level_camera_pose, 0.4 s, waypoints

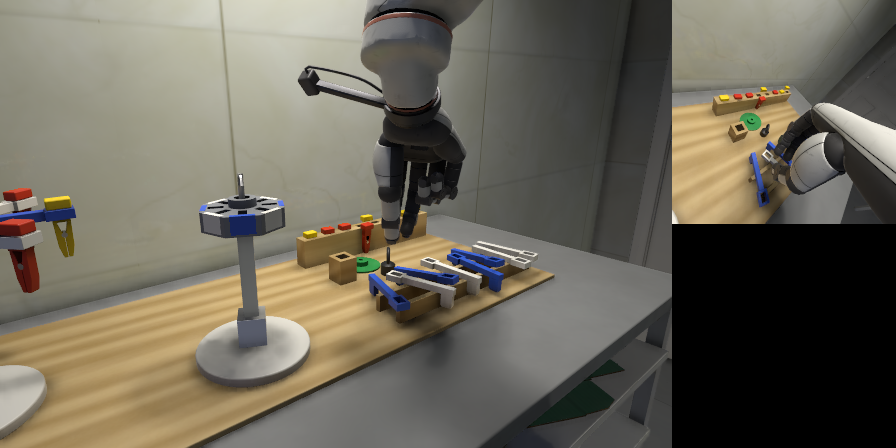R 87 185 601, -6 99 8, 39 -5 92, 13, tips 22 48 175, 32 82 177, 9 83 177, -14 57 92, -30 56 83. Base. Camera 329, 0 29 96, 100 2 0
R522546400494599508539495592013t500500500i500500500m500500500r500500500l500500500 B500500500

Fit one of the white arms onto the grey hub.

R531554405497599511560493579019t499499502i501504501m500504501r500500501l500500501
